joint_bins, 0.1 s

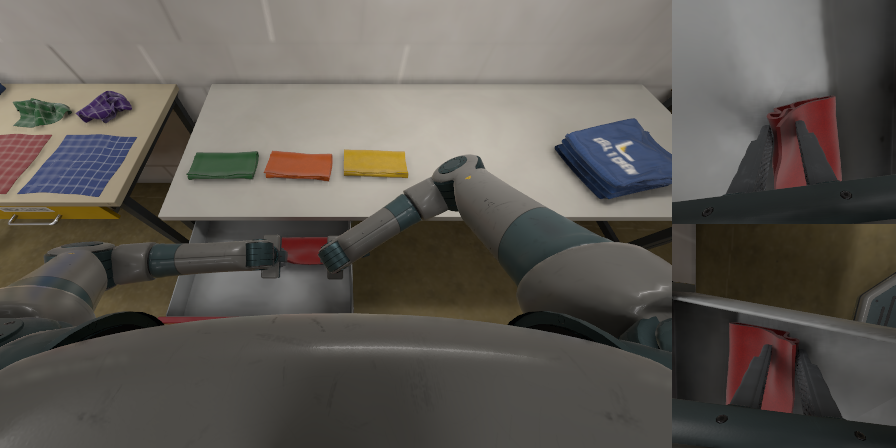R joints 61 8 -126 106 31 -75 32, 410 3 727, 31 0 -95, -95 0 -31, 32. L joints 35 43 -91 117 17 -74 -5, 412 197 728, 31 0 -95, 95 -1 31, 32. Torso joints 842. Base. Head 0 62. Camera 120 1 1548, 47 0 -88, 0 -100 0

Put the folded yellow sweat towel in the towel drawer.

128 127 127 131 127 125 131 65 126 129 127 131 126 126 129 63 128 128 128 128 128 128
